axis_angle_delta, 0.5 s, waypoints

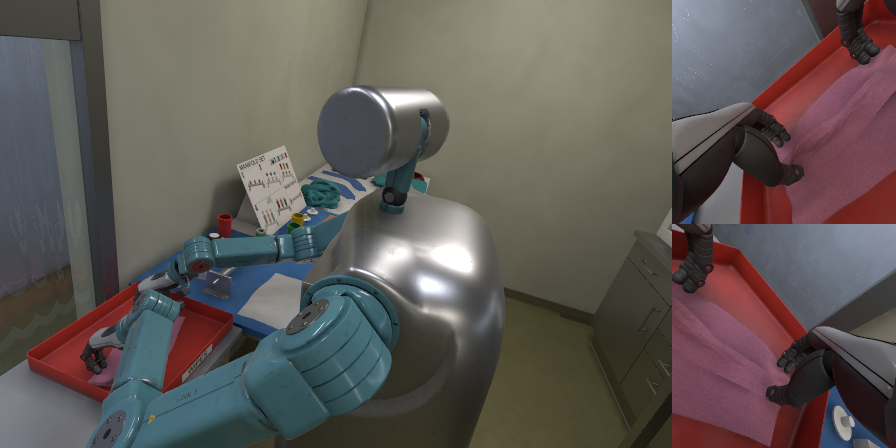R 571 -115 22, 1 0 -100, 98 19 1, 33, tips 15 23 125, 21 71 125, 4 71 125. L 527 63 20, 1 0 -100, -99 -16 -1, 42, tips 15 -18 124, 21 -75 126, 4 -75 126. Base. Camera 1 558 724, 19 -89 -41, -94 -29 17

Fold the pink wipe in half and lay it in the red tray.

right position: -0.5 -0.1 -0.2; rotation: -0.74 0.38 -0.56 0.1; gripper: 7.5; thumb: 0.1 -2.7 -0.1; index: 0.0 1.9 0.0; middle: 0.0 1.9 0.0
left position: -0.6 -0.1 -0.2; rotation: 0.31 0.93 0.20 0.1; gripper: 8.7; thumb: 0.0 2.8 -0.1; index: 0.0 -2.0 -0.1; middle: -0.1 -2.2 -0.1
base: 0.0 0.0 0.0
